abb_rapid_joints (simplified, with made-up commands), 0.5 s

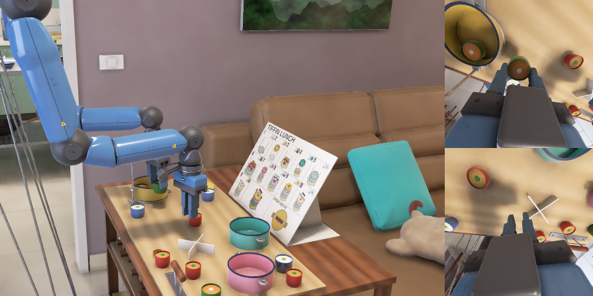R joints 1 7 89 0 -95 -20, 477 -222 907, 0 0 -100, 32 -95 0, 18. L joints -29 8 87 -4 -91 47, 458 23 911, 11 3 -99, 30 -95 1, 47. Torso joints 830. Base. Camera 3 -1484 1539, 39 87 -31, 91 -40 3
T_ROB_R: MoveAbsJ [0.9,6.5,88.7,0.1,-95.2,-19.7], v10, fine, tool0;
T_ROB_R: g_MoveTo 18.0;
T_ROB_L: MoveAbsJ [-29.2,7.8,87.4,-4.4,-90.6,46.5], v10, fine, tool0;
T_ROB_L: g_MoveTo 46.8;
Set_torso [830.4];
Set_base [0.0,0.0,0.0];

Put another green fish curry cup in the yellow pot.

T_ROB_L: MoveAbsJ [-16.1,5.4,96.4,-6.1,-99.4,67.5], v300, fine, tool0;
T_ROB_L: g_MoveTo 38.7;
Set_base [0.2,0.0,0.0];
